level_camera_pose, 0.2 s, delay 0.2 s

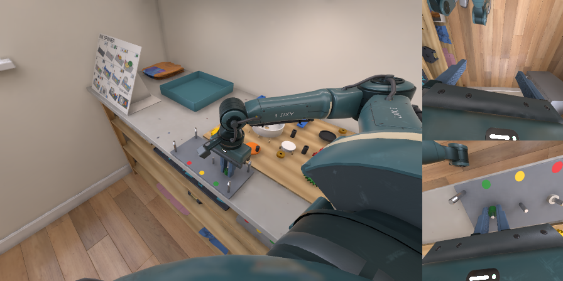R 51 435 345, 0 100 0, -74 0 68, 17. L -370 308 -31, 0 100 0, -81 0 -59, 110. Base. Head -36 42. Camera 458, 0 67 75, 100 0 0
R513609336500600500426500568017 L407577242500600500419500441110 B500500500 E500500

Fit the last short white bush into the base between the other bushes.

R513607336500600500426500568031
